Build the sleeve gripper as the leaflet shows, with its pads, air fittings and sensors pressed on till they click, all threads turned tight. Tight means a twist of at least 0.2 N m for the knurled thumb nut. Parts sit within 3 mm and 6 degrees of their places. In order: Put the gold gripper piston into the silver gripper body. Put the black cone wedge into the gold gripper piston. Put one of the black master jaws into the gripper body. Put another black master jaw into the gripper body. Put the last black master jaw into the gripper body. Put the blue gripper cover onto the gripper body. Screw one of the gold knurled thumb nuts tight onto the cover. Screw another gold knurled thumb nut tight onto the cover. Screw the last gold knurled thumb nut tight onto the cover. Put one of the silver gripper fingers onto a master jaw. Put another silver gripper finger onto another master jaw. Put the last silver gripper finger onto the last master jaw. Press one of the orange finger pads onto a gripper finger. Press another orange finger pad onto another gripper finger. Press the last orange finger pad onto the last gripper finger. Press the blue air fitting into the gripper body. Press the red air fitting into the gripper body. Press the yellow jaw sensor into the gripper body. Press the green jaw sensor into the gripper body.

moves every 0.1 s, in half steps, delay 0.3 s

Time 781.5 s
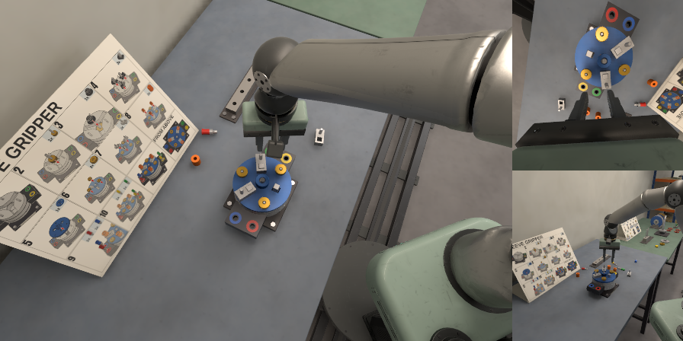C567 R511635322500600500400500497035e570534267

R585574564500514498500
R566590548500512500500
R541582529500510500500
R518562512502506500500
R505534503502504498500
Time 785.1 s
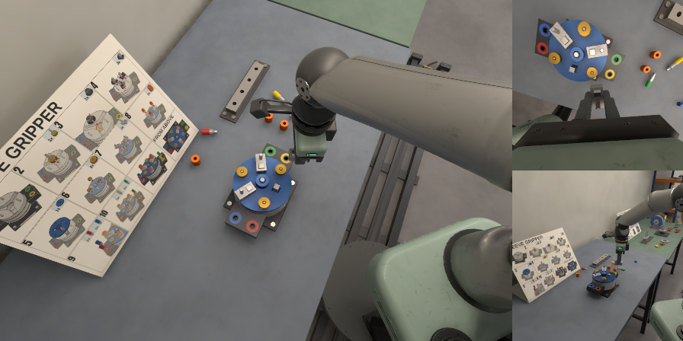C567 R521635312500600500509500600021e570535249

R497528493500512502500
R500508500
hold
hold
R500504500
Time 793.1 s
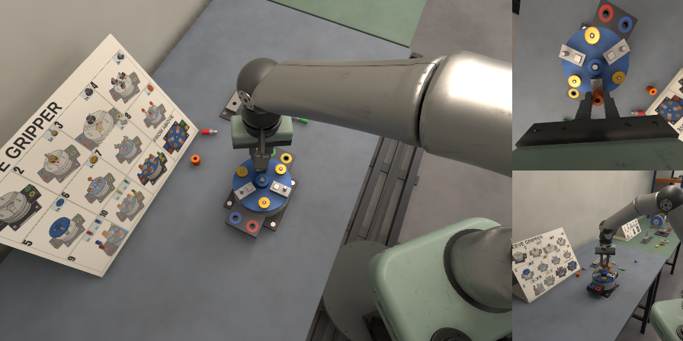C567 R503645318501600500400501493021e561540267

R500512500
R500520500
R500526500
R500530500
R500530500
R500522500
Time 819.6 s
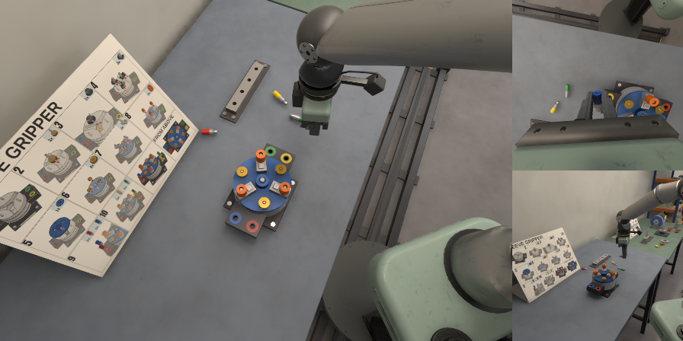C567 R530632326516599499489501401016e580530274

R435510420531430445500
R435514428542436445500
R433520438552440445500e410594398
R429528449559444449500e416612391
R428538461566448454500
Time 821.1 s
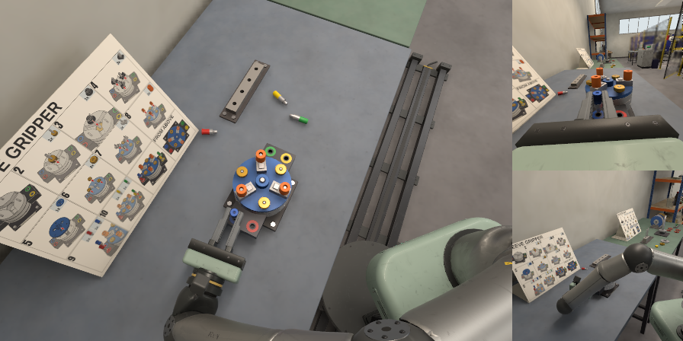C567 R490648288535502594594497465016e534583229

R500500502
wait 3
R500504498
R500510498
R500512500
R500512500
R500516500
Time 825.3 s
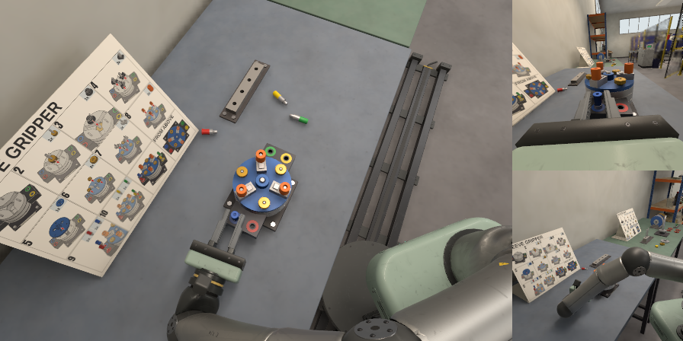C567 R490652288534502594594498466023e533586229

R500472500
R499440504496504499500
R499420516482516507500
R495416536468528516504
R488426561459538522500
R478448579456542528500
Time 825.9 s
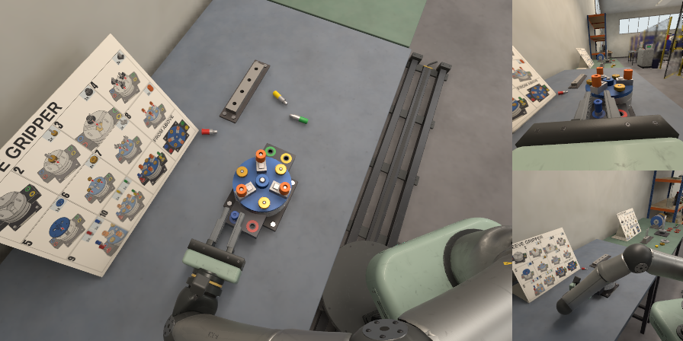C567 R490646288535503594594497465023e534582230

R471474592454544534500
R470490598455546540504
R466508599458548545500
R461522600462548549500
R460536598467548553500
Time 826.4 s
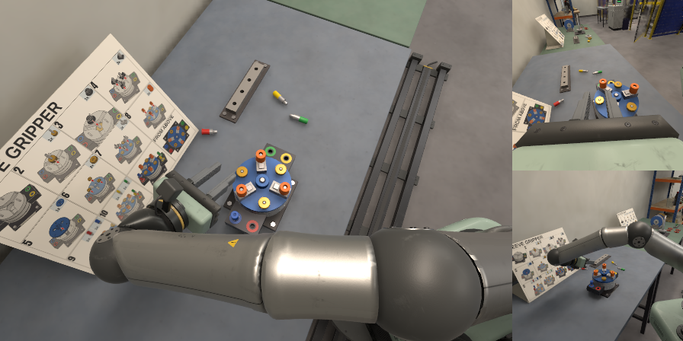C567 R485629306558546567576498435027e535570254

R459548594472548556500
R458566589479548555500
R459578582483546554503
R462594566487542553500
R470598547493538547500
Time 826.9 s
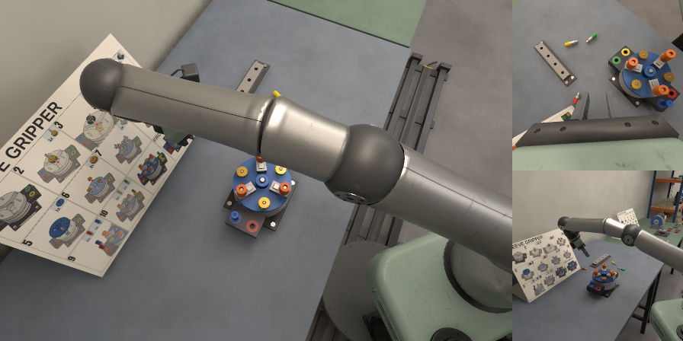C567 R475635333545588519539500408031e533584289

R481582525497528536500
R490560508500516522500
R496532499502508513500
hold
hold
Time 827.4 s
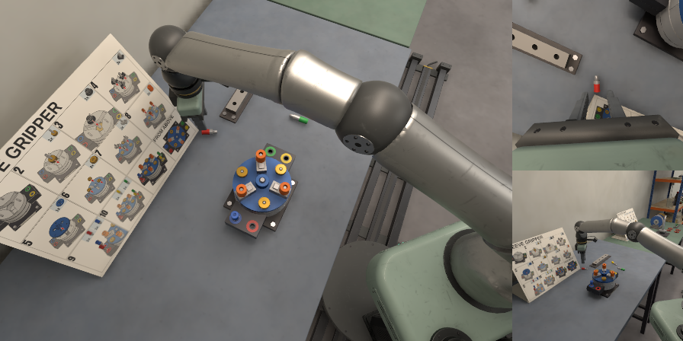C567 R467658349505600500504499400034e540583304

R498522500
R498542500
R500546500
R502536500
R500520500
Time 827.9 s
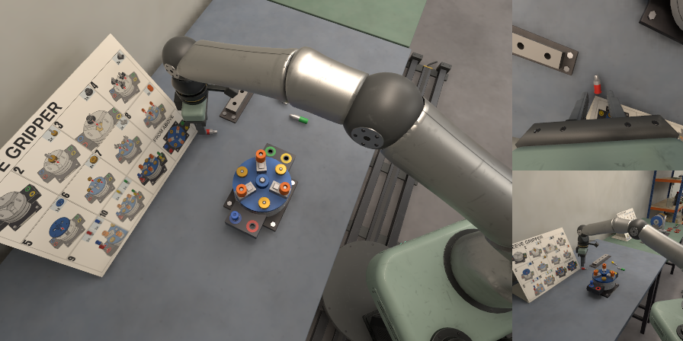C567 R466663349500600500500500400034e541581304

hold
R500500498
R500502500500500500466
R500500500
hold
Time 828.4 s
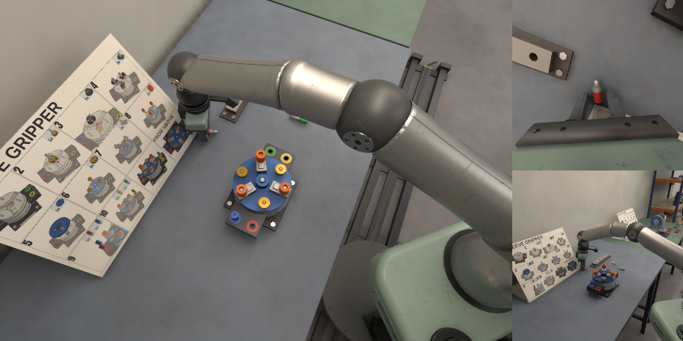C567 R466671349500600500500500400034e540585305

hold
hold
hold
R518486491
R540472484500494500500e522430482
R567458491500464500500
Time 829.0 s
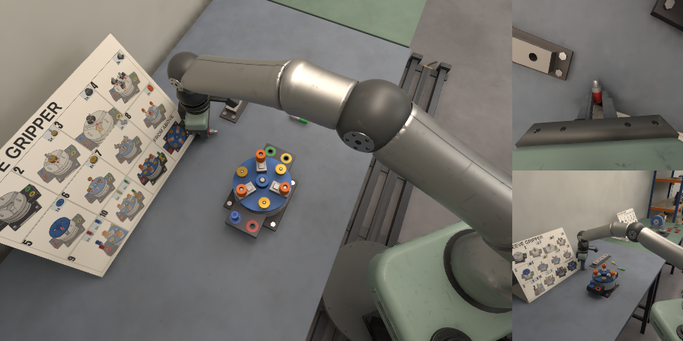C567 R466671349500600500500500400016e540585305

R587458503500430498500
R600470510498412500500
R600490508498406500500
R602512508500406498500
R597526505500414500500
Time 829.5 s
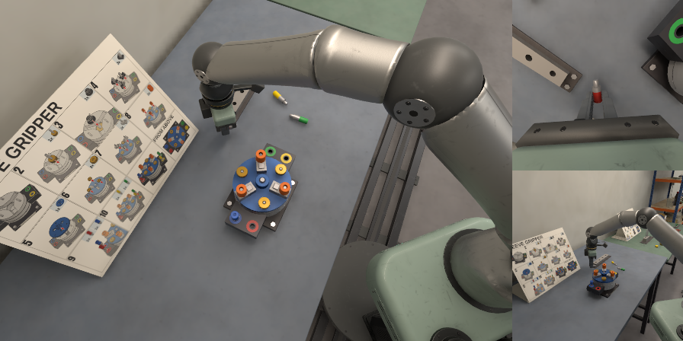C567 R483663348499600500536501407016e549566303

R565540503500440500500
R528544504500468500500
R508530502
hold
R500500500500500500500
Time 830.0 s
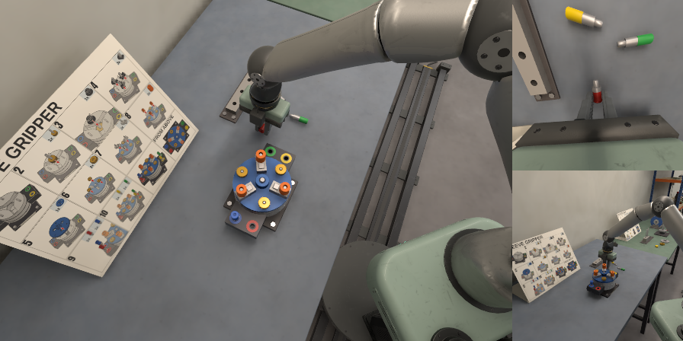C567 R506669349499600500589501455016e566554311

hold
R500500500500500500510
R500500500500500500507
hold
hold
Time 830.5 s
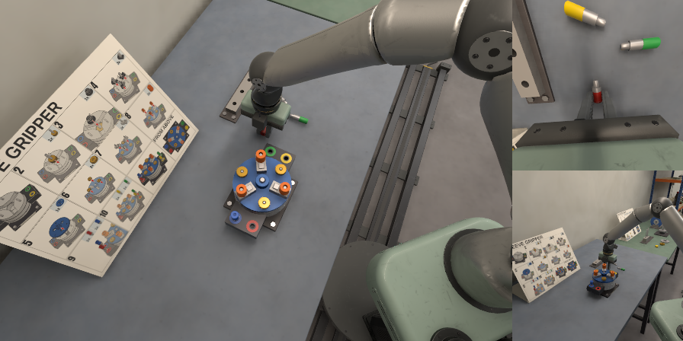C567 R506671349499600500590500457016e566556312

hold
hold
hold
hold
R500470500
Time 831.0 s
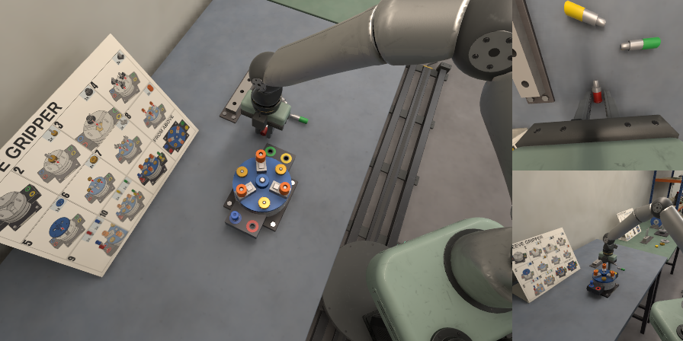C567 R506671349499600500590500457023e566556312

R500444500505500497508
R504450503532500484500
R503470505561498471500
R498482502560498473500
R500492502545498480500
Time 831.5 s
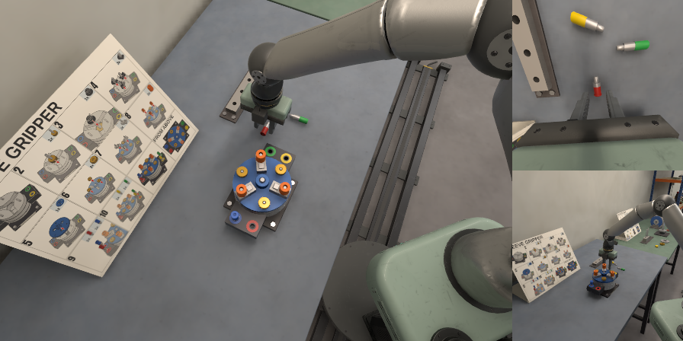C567 R507664350502600505590500457031e568553310

R501500504525500489500
R498502500509500496503
R500500500
hold
hold
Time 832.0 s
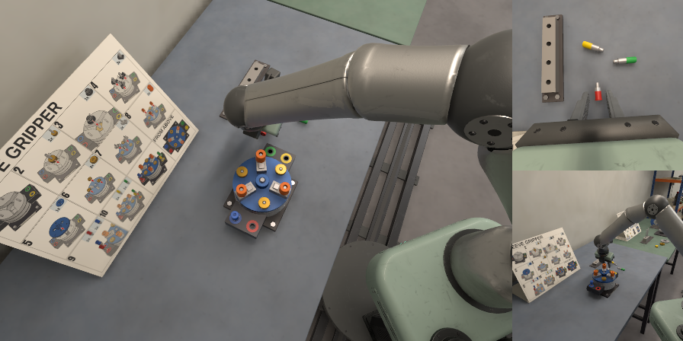C567 R506661350519589542591500458031e555551289

hold
R500520500
R500540500
R500544500e476524497
R500536500e480520496
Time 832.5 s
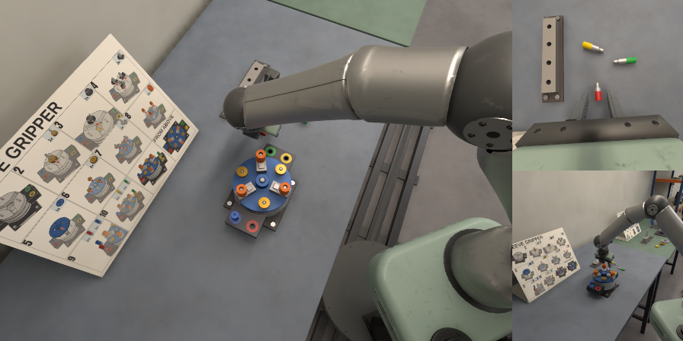C567 R506661350519588543591500458034e555551289

R500520500
hold
R500500500
R498500500500500500466
hold
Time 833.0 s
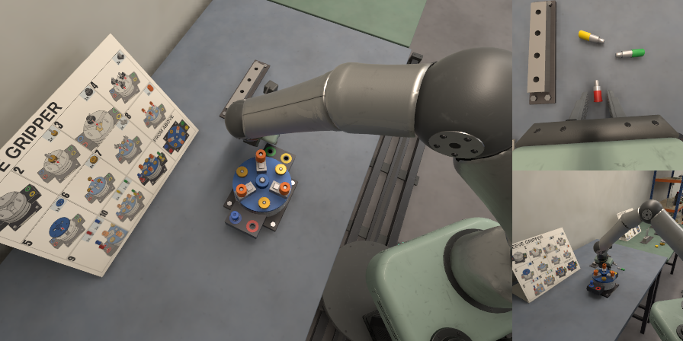C567 R506670350520588542591500458034e550556289

R500500498
hold
hold
hold
Re504500509
